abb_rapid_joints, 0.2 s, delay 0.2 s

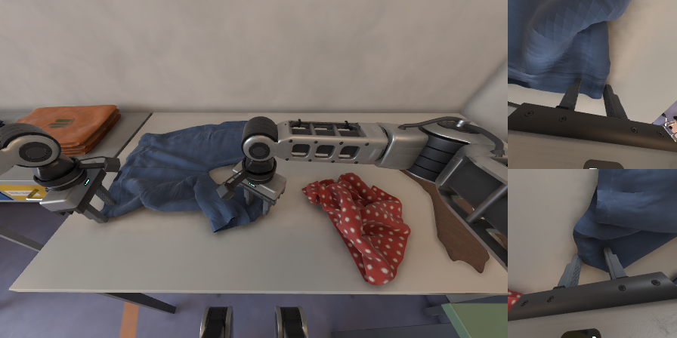R joints 78 18 -89 105 79 -90 -58, 370 -10 815, 0 0 -100, 58 82 0, 42. L joints 97 83 -109 116 85 -78 -48, 354 377 815, 1 0 -100, -99 -14 -1, 41. Torso joints 331. Base. Head 0 46. Camera 120 0 1205, 70 0 -72, 0 -100 0
T_ROB_R: MoveAbsJ [78.2,18.3,-89.0,104.9,78.5,-90.1,-58.3], vmax, fine, tool0;
T_ROB_R: g_MoveTo 41.7;
T_ROB_L: MoveAbsJ [96.6,82.8,-109.3,115.8,84.8,-77.7,-48.2], vmax, fine, tool0;
T_ROB_L: g_MoveTo 41.1;
Set_torso [331.0];
Set_base [0.0,0.0,0.0];
Set_head [0.1,45.9];

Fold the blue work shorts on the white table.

T_ROB_R: MoveAbsJ [78.1,18.4,-89.1,105.0,78.3,-89.9,-58.2], vmax, fine, tool0;
T_ROB_R: g_MoveTo 22.8;
T_ROB_L: MoveAbsJ [96.4,82.7,-109.5,115.8,84.9,-77.9,-48.2], vmax, fine, tool0;
T_ROB_L: g_MoveTo 23.4;
Set_base [0.0,0.1,0.0];
